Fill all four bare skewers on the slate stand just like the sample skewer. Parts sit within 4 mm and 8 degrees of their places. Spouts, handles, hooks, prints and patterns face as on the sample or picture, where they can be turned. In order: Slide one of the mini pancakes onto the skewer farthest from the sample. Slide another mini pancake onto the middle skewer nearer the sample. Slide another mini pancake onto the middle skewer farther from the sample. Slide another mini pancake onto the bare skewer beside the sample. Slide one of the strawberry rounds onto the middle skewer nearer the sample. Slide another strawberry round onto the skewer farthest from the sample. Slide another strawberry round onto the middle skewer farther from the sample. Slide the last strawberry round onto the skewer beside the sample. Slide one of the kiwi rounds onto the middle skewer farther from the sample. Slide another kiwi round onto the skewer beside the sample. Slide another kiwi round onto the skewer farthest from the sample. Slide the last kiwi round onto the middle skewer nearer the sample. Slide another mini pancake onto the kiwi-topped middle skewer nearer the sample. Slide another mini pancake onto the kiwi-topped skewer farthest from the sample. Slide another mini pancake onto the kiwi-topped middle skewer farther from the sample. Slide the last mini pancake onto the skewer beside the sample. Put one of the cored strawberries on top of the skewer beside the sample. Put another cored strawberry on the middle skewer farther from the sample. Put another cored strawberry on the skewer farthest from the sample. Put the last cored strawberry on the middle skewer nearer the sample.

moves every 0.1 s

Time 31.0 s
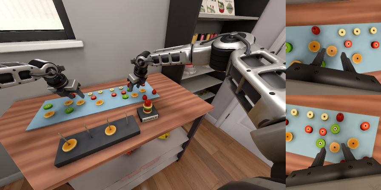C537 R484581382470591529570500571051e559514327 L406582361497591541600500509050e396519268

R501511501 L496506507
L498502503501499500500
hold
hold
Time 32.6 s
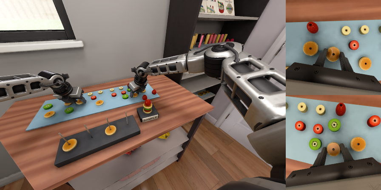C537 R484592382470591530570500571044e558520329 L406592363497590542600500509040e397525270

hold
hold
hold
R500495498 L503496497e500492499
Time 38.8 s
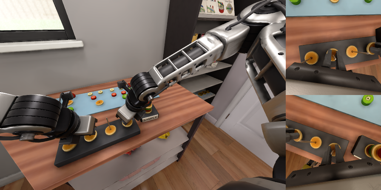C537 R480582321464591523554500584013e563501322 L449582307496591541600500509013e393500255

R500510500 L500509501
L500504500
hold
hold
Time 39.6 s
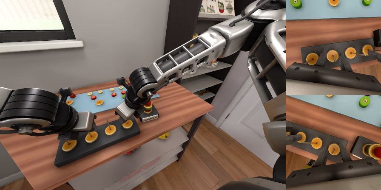C537 R480576323466591524558500582038e564498320 L448577310497591542600500508037e392499253

R493475532500514500500e494489495 L485479537500504500500e500497497
R491488542500515500500e487496501 L482489542501504500500e502503505
R490499548500516500500e483504505 L481498545500504500500e502509511
R489505549500515500500e479508507 L481504545500504500500e503512515
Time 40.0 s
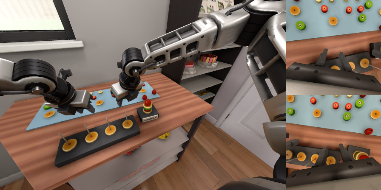C537 R476569340472591531574500567038e560496320 L440571327499591542600500502037e393500255

R490507549500515500500 L482507545501503500500
R490506549501515500500 L482508545501503500500
R490507549501515500500 L482509544500504500500
R490508549501515500500 L481509544501504500500
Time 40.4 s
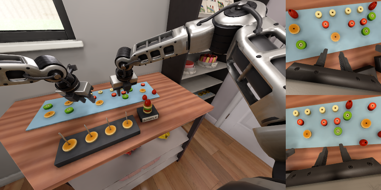C537 R471572361480591536588500548038e549502323 L432575347502591542600499497037e396508263

R490508548501515500500 L481509545501504500500
R490508547501515500500 L482510544501504500500
R490512545500515500500 L483511542501503501500
R491516540500514500500 L484511539501503501500
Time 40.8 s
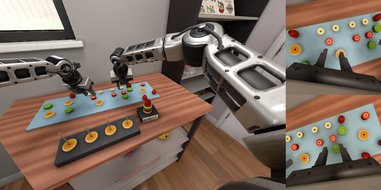C537 R467576379488591540595500530038e535511325 L425579363504591542600499492037e403518273

R494517527501510500500 L488510529500503500500
R497515513501507500500 L493509518
R499509504 L497505508
R500503501
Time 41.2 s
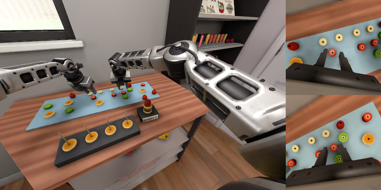C537 R465583389494591541599500516038e526519324 L420583374505591541599499489037e411525280

hold
hold
R500506501 L500505501501502500500
R499512501501499500500 L500511501501503500500
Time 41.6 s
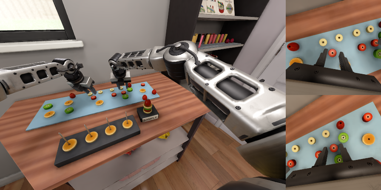C537 R465583389494591541599500516038e526520325 L420583374506590542599500488037e411526280

R498517500501498500500 L500517501500503500500
R499518500 L501518501500503500500
R500515500 L501514500500503500500
R500510500 L500510500
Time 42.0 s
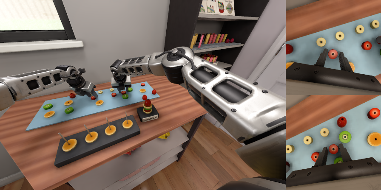C537 R465590389493591542598499518038e526523325 L420590375508590542599500483037e411530280

L500504500
hold
R500500501500500500489 L500500500500500500489
hold
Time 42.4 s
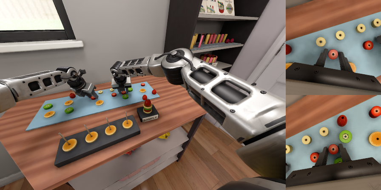C537 R465592389493591542598499518036e525524325 L420591375508590542598500483037e411531280

hold
hold
R500499499 L501499499
R500490497 L502493493
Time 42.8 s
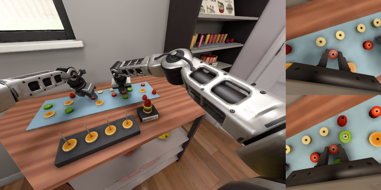C537 R465592389493591542598499518029e525524325 L421591374508590542598499483029e411531280

R500480494501499500500 L502486485
R500471482501496500500e516471499 L503480472
R499468469500493500500e521464498 L505479461500501500500e468469472
R500471460499492500500e523465496 L506479455500502500500
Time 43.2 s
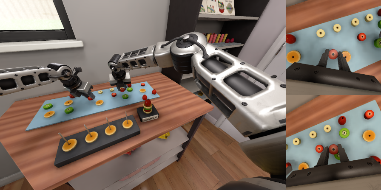C537 R465580381490590542597499523029e531513325 L422584363508590542598500482029e400521271

R500477455499492500500 L507480454
R500481453499492500500 L507481454499502500500
R499483451500492500500 L507481454
R499485450500491500500 L507482453499502500500
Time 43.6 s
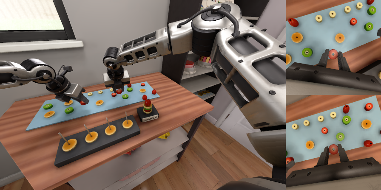C537 R465571361485590541594499535029e540500322 L425575343509590542598500480029e389511257

R499486450499491500500 L507482453
R499487451499492500500 L507482453499501500500
R499487451499492500500e506481489 L507482453499502500500e487490465
R499488450500491500500e503481488 L507483453500502500500e488492464
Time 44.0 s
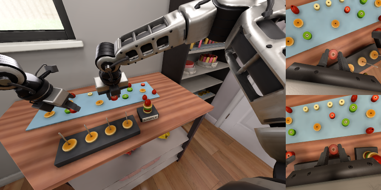C537 R465565339480590538588500547029e544492318 L429568323510590542597500477029e383506242

R499489450500491500500e502484489 L507485453500502500500e489497464
R499493452499492500500e499487490 L506488454e490501466
R499497456499493499500 L506492458499501500500e492502469
R500504468500494499500 L505500469499501500500
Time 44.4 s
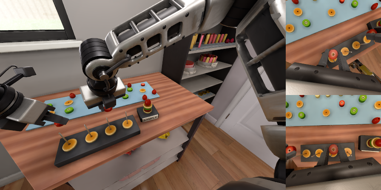C537 R465562319476590535582500557029e544486313 L432562303510590542597500475029e378506226

R500508482500496500500 L503506482499501500500
R500507493 L501506493
R500503498499499500500
hold
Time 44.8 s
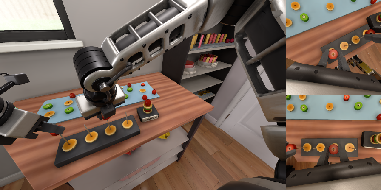C537 R465564314474590534580499561029e543486313 L433564298511590541597500474029e377508223

hold
R499501500 L500502500
R498503499 L500504499499500500500
R498505500 L500506499
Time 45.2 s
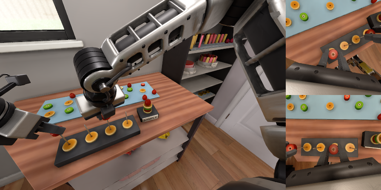C537 R464565313474591534579500561029e542486313 L433565298511591541597500474029e377508224

R499505500 L500506500
R500506500 L501506500
R501506500 L500506500
R500505500 L500505500
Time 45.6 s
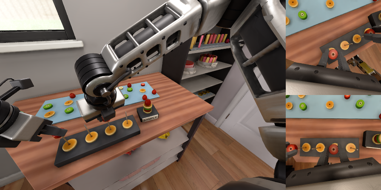C537 R464567313474590534580500561029e541487314 L433568298511591541597500474029e377509224

R500504500500500500510 L500503500500500500510
L500502500
hold
hold
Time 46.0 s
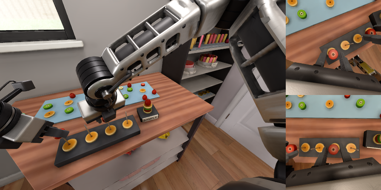C537 R464568313475591534580500561039e541487314 L433569298511591540597500474039e377509225

R500498500 L500498500
R500492500 L500491500
R499485500 L500485500
R499485501 L500486502
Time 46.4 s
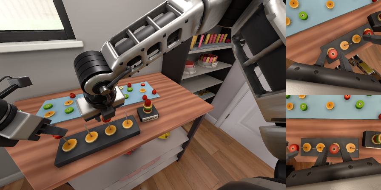C537 R464565313474590534579500561039e542486313 L433565298511591541597500474039e377508224

R499490503 L501490503
R499495503 L501495502
hold
hold
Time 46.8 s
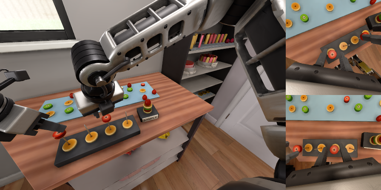C537 R464562314474591534579500561039e543486313 L433562299511591541597500474039e378507224

hold
R500500500500500500474 L500500501500500500474
hold
L500500500
hold
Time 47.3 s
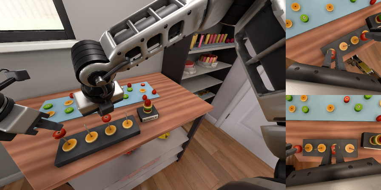C537 R464562314474591534580500561013e543486313 L433562299511591540597500474013e378507224

R500505500 L500505500
R500512499 L499512500
R500516499 L499517500
R500516500 L500517500
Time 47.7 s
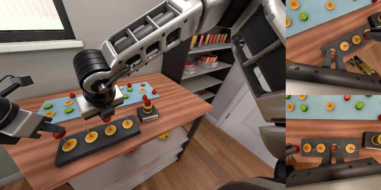C537 R464566314474590534579500561013e541487314 L433567299511591541597500474013e377509225

R500518500 L501517500
R500521500 L500520500e498505503
R500523500 L500522500e499504504
R500523500e490507503 L500522500e499505505
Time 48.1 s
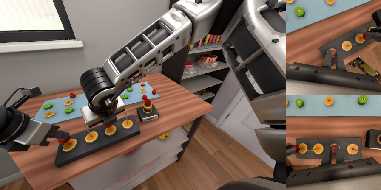C537 R464575314474591534580500561013e538490316 L433575299511591541597500474013e377511227

R500520500e491506502 L500520500e499506505
R500516500 L500516500
R500511500 L500510500
hold
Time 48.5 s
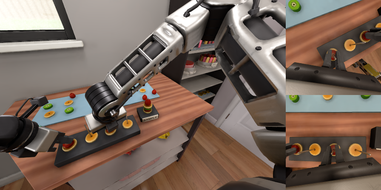C537 R464582314474591534580500561013e535493317 L433582299511591541597500474013e377513229

hold
R500490500500500500525 L501493502500500500525
R500477501 L501485505
R502463506500502500500 L503480516501498500500
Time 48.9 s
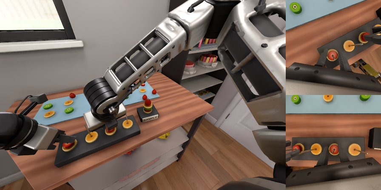C537 R464577314474590534580500561038e537491316 L433579300511591541597500474038e377512229

R505458514501505500500 L506481527501496499500
R510468529501506501500 L508486534501494499500
R514482542501506501500e525499502 L508492537501494500500e516487532
R517495549501506501500 L508497539502494500500e518489533
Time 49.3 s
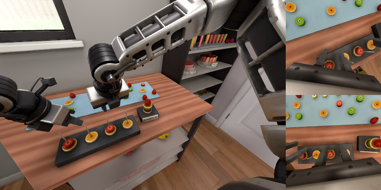C537 R468564326476590537584500554038e547487315 L436573314508590543598500482038e382506240

R517503549501506501500 L508500538502493500500
R517508549501507500500 L508502537502493500500
R517509550501507500500 L508503538502494500500
R517510550502506500500 L508504538502494500500
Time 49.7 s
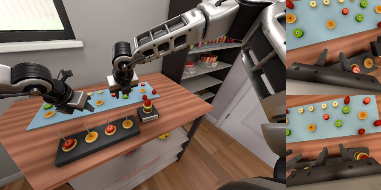C537 R475566348480589540589500545038e554493319 L439573330504589545600500492038e390505254

R516510549502506501500 L508504538502494500500
R516510549502507501500e504513507 L508504538502494500500
R517510549502507501500e502512506 L508505538502493500500
R517510549501506500500 L508505537502493500500
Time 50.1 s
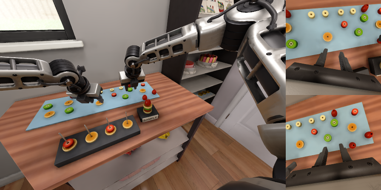C537 R482570369483588544593500537038e557499322 L443575347499588547600500502038e400508267

R517509549501506500500 L508505537502494500500
R516509549502506501500e499525510 L507505537502494500500
R516510549502506501500e496527510 L508506537502494500500
R517511549502507500500 L508506538502494500500
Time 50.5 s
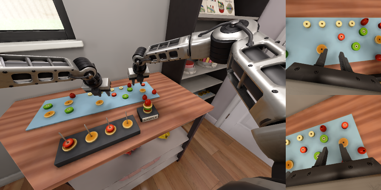C537 R489575391486587547596500528038e555509326 L446578363495587549599500511038e411513277

R516510548502506500500 L508506538502494500500
R515511546502506500500 L507506536501494500500
R513512543502506500500 L507507532501494501500
R509511532502504501500 L505507524502495501500
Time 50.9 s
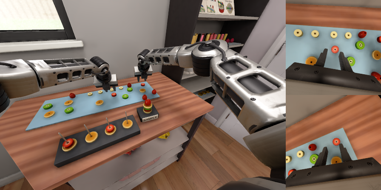C537 R496579409491586549598499520038e546520329 L449580377491586549598500519038e427522286

R505509519501503501500 L503507515
R502504508 L501503507501499500500
R500501502 L500501502
hold
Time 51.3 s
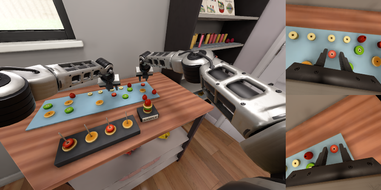C537 R498582416492586550599500516038e542525329 L450582383489586550597500523038e433525288

hold
hold
hold
R499506501 L500506500500499500500
R499512501 L500512500500498500500
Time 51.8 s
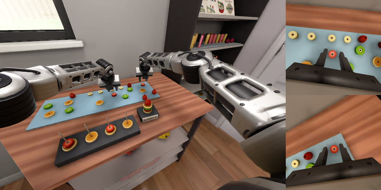C537 R497584417492586551599500516038e542526329 L450584383488586550597500524038e433526288

R499517501 L500517500500497500500
R499516501501500500500 L500518500
R499514500 L500515500500499500500
R500510500 L499510500500499500500
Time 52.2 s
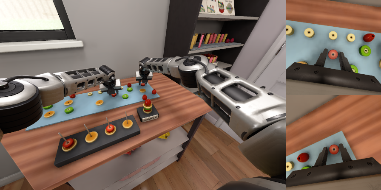C537 R497590417492586551599500516038e541529329 L450590383487586550597500526038e434530288

R500505500
L500501500
hold
R500500500500500500490 L500500500500500500490
hold
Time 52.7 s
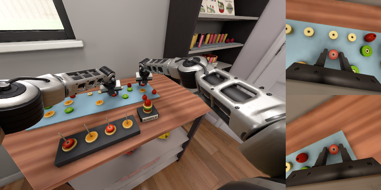C537 R497591417492585551599500516031e540530329 L450591383486586550596500527029e435530289

hold
hold
R499496496 L500498496
R498490488 L500495488
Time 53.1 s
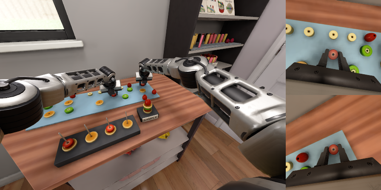C537 R497591416492586551599500516029e541529329 L450591382487586550596500527029e434530288

R497484477500498500500 L499490478500502500500e473475492
R494481464500496500500 L499486469500504500500
R492481455500495500500 L499483463500506500500
R491483450499494500500 L499483460499507500500
